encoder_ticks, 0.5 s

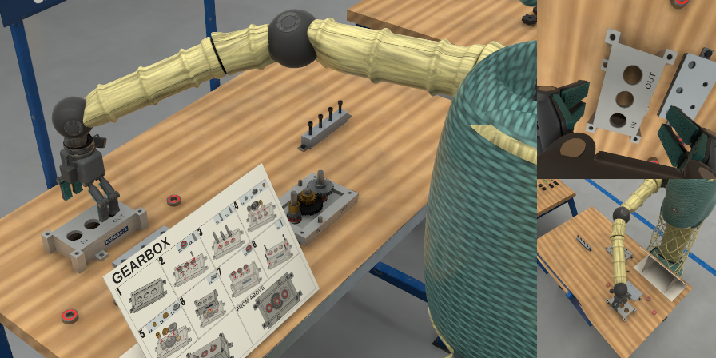R joints 91 2 63 47 110 71 -40, 955 75 98, 0 0 -100, -99 15 0, 112. Torso joints 810. Base. Camera -147 1079 1242, 43 -68 -60, -85 -52 -2
3087,2069,2760,2587,3305,2859,1597,112,810,0,0,2048

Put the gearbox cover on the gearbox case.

3073,2065,2757,2575,3299,2850,1591,112,810,0,0,2048
